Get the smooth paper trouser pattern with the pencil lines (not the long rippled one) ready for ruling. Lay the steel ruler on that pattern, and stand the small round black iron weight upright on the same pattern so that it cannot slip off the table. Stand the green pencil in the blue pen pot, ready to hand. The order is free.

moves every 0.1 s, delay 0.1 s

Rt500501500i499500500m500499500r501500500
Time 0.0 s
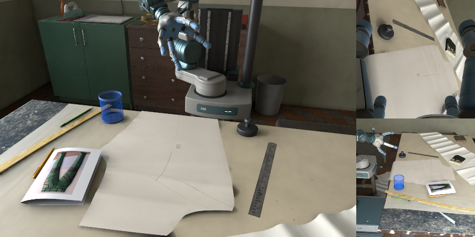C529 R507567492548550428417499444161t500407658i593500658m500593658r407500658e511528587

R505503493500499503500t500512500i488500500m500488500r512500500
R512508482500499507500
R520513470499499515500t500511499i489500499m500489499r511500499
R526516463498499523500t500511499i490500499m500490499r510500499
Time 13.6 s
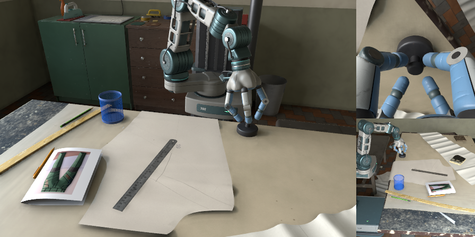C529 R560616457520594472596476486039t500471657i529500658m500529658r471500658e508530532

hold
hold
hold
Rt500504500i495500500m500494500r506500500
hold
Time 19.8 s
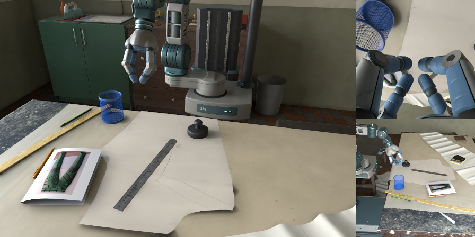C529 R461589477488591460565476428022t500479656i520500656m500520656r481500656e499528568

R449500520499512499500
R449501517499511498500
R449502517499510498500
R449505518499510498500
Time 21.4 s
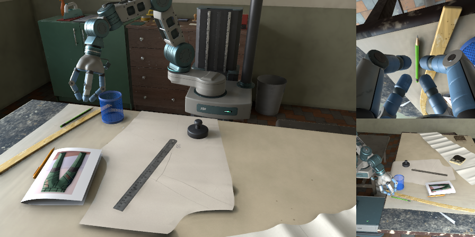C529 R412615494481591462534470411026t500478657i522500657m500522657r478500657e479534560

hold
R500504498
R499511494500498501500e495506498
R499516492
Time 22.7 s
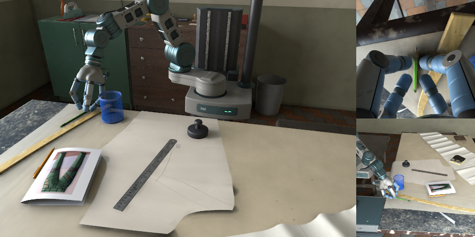C529 R411624492482590462536470412020t500481657i520500657m500520657r481500657e475537558

Rt500505500i495500500m500496500r505500500
Rt500505500i495500500m500496500r505500500
Rt500505500i495500500m500496500r505500500
Rt500505500i495500500m500496500r505500500
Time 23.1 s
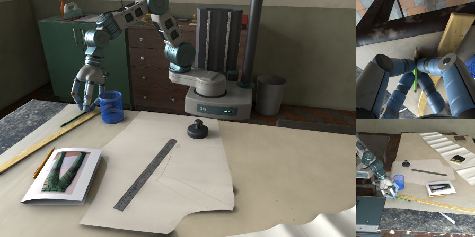C529 R411624492482590462536470412010t500487658i514500657m500516657r487500657e475537558

Rt500505500i495500500m500496500r505500500
Rt500506500i495500500m500496501r505500500
Ri494500499m500496500r506500499
Ri494500500m500495500r506500499
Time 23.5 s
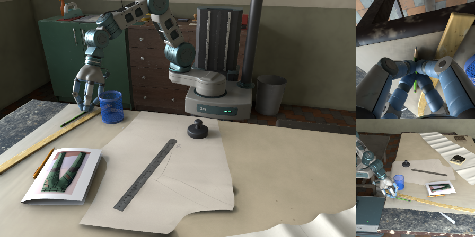C529 R411624492482590462536470412004t500490659i511500658m500513658r488500659e475537558

Ri498500499m500493499
Rt500508496i491500496m500492496r511500495
R500501499t500518489i477500485m500477485r525500484
Rt500528482i463500473m500464473r538500471
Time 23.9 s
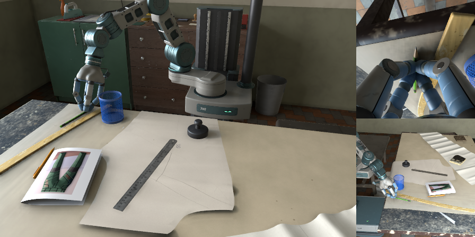C529 R411624492482590462536470412001t500491659i510500659m500511658r490500659e475537558

Rt500531479i460500467m500462469r542500466
R500497500r541500467
R500491500t500530479
R500484500
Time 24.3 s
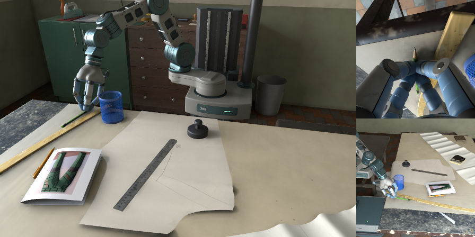C529 R412623492482591462537470412000t500491659i510500659m500509657r491500659e476536558

R500479500
R500482500
hold
hold
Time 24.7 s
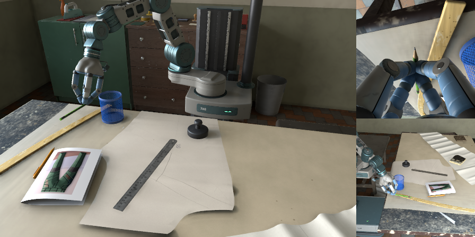C529 R411616492481590462536470412000t500491659i510500659m500509657r491500659e477535559

hold
R500489500
R500478500499503499500
R500471500496513497500
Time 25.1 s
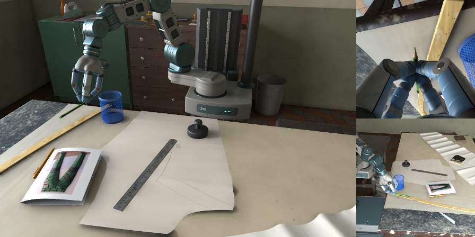C529 R411612492482590461535469411000t500491659i510500659m500509657r491500659e478534559

R500471500493524494500
R501472500490530492500
R502474499488533492500
R503477499488533491500
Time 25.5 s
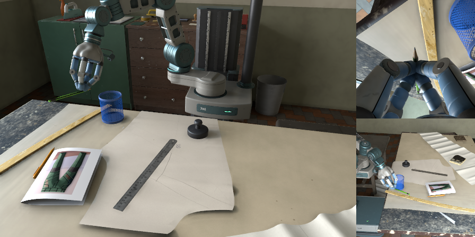C529 R411600492474587459494456411000t500491659i510500659m500509657r491500659e484531562

R504479498488533491500
R503480498487533491500
R504480497486532491500
R505482498485532490500e512498509
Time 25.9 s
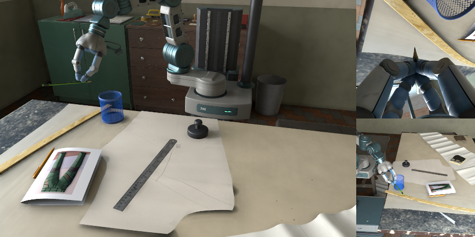C529 R413591491465583457449445434000t500491659i510500659m500509657r491500659e491529564

R505483497484532490500
R506483497484531490500
R507483495483530489500
R507484495482530489500
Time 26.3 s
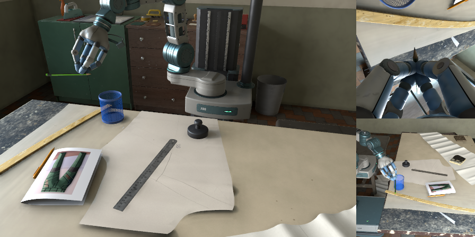C529 R415584489457579456420445479000t500491659i510500659m500509657r491500659e496528567

R507484495481530488500
R509486494480528487500
R510487494480527486500
R510487494479526485500
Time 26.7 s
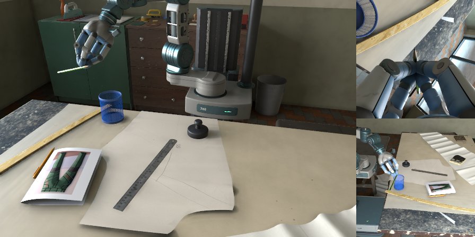C529 R418578487453575453412459523000t500491659i510500659m500509657r491500659e499528569

R511487493478525484500
R512488492478524483500
R513489492479523482500
R514490491479523481500
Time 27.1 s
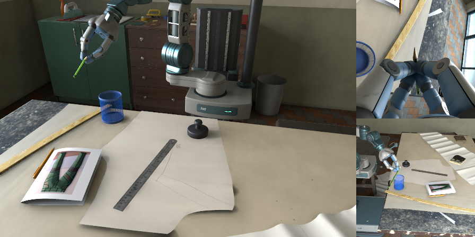C529 R423572484452570447424498565000t500491659i510500659m500509657r491500659e502528572

R515489490479523481500
R515489490481521481500
R515489489484519481500
R515490489487516483500e497499502
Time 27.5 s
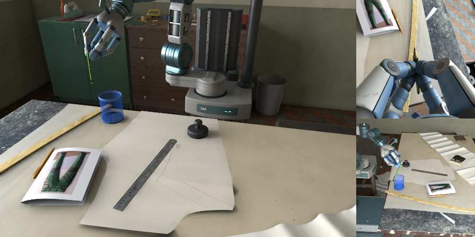C529 R430568479455569443453536581000t500491659i510500659m500509657r491500659e504529573

R514491490489514486500
R513496492492509490500
R512500491496504495500
R507502495499501498500
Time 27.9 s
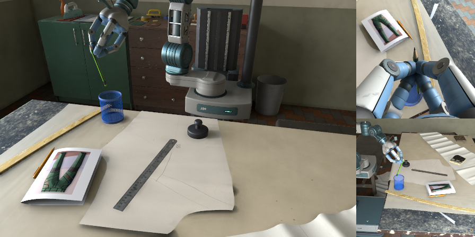C529 R435566475457569441471551581000t500491659i510500659m500509657r491500659e503528574

hold
hold
hold
hold
R501512498498501499500
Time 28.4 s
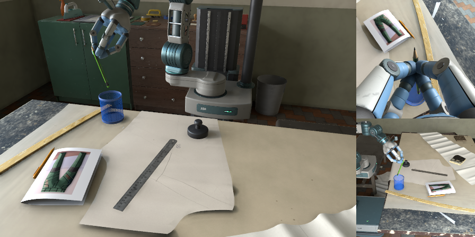C529 R436566475457569441471551581000t500491659i510500659m500509657r491500659e503528574

R502525497496503499500
R502533498495504498500
R501535500496503498500
R500536501497502499500
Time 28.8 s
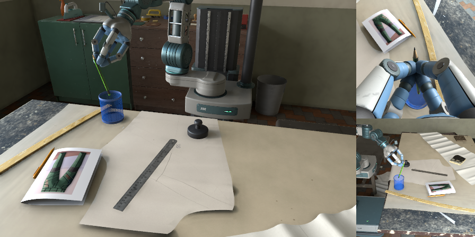C529 R437576474456566440476556579000t500492659i510500659m500509657r491500659e503528575

R501534500
R501529500
R500524500
R500518500
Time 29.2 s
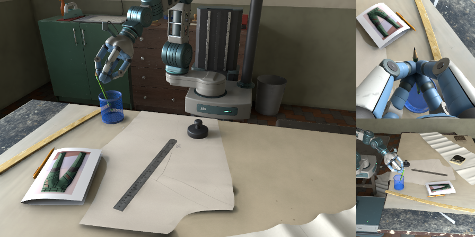C529 R437590474456565439477558578000t500492659i510500659m500509657r491500659e502528573

R500512500
R500506500
R500502500
hold
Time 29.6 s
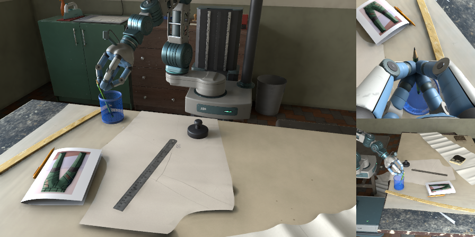C529 R437594474456565439477558578000t500492659i510500659m500509657r491500659e501528572

hold
Ri461500468m500464471r540500467
R500499501t500520486i471500478m500474480r529500478
Rt500501495i493500492m500495494r507500492
R501498502t500487499i510500498m500511499r490500498
R505492506502500498500i512500500m500512501r488500500
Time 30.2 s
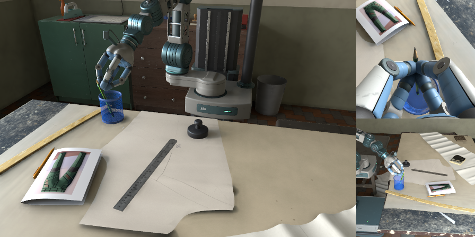C529 R437594474456565439477558578002t500490657i510500657m500510656r489500657e502528573

R509484512504500497500t500494501i507500501m500506502r494500501
R513475518507500495500t500488500i514500501m500514501r486500501
R516471521509500493500t500480500i521500500m500521500r479500500
R516471521509500493500i519500500m500519500
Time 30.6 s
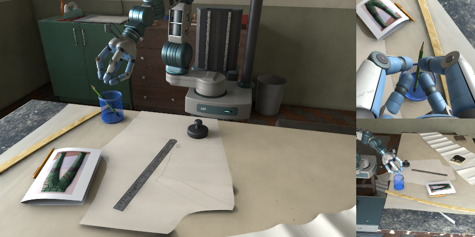C529 R440588479458570443479554581022t500479657i521500657m500520657r480500658e504529577

R515475519509500494500
R512480515507500496500
R509485511504500497500
R505491506502500498500
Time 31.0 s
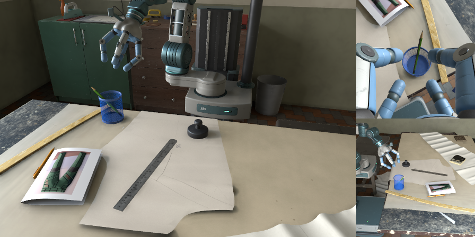C529 R447577488465580451483546587060t500460658i539500657m500539658r461500657e507530582

hold
R500500500
hold
hold
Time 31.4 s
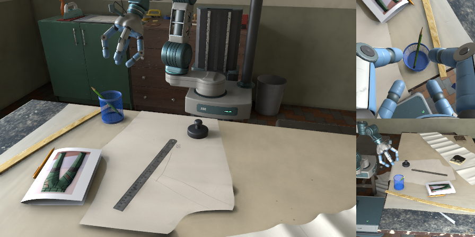C529 R448575489466581452484545588060t500460658i540500657m500539658r460500657e507530582

hold
hold
hold
hold
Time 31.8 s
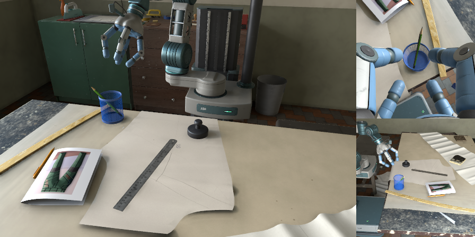C529 R448575489466581452484545588060t500460658i540500657m500539658r460500657e507530582

hold
hold
hold
hold
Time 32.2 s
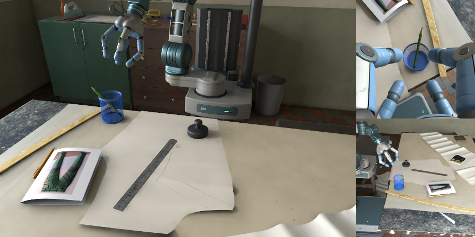C529 R448575489466581452484545588060t500460658i540500657m500539658r460500657e507530582

done
